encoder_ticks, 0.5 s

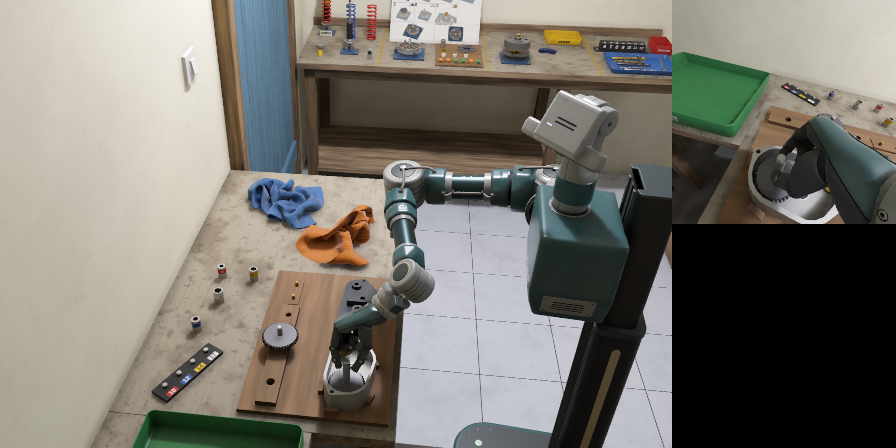R joints 85 5 -96 109 -143 77 -59, 457 237 97, 5 45 -89, 100 -2 4, 10, tips 15 29 124, 15 64 126, 7 44 65, -10 41 59, -22 41 52. Torso joints 601. Base. Camera 273 1161 1128, 18 -79 -58, -98 -21 -1
3011,2107,958,3284,415,2920,1377,10,15,29,124,15,64,126,7,44,65,-10,41,59,-22,41,52,601,0,0,2048

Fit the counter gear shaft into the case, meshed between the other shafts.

3045,2116,992,3289,463,2933,1357,22,15,21,124,15,72,126,6,44,72,-10,40,65,-21,40,58,601,0,0,2048
